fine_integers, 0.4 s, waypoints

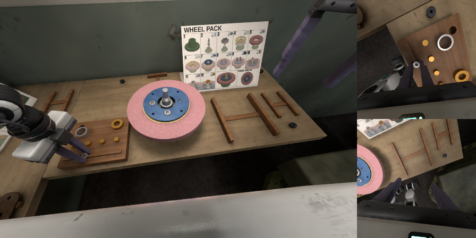R 370 -320 301, 0 0 -100, -45 -89 0, 96. L 333 310 49, 0 0 -100, 98 -21 0, 21. Base. Head -5 54. Camera 143 -7 482, 58 -6 -81, -9 -100 0
36971,-32004,30146,30570,-7206,30,9628,33283,30954,4927,24370,19792,-30,2076,0,0,0,-946,9433

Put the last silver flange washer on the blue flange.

36989,-31999,30145,30569,-7205,34,9628,33264,30755,5527,24410,19821,71,28,32,3,2,-961,9434
